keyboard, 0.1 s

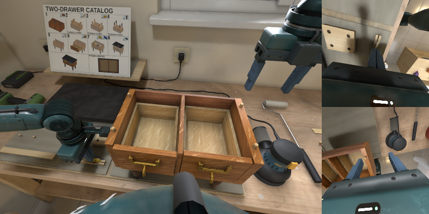R 253 215 285, 0 100 0, 99 0 -13, 74. L -236 472 235, 0 100 0, -14 0 -99, 0. Base. Head 8 45. Camera 540, 0 71 71, 100 0 0

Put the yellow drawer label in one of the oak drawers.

L> r8
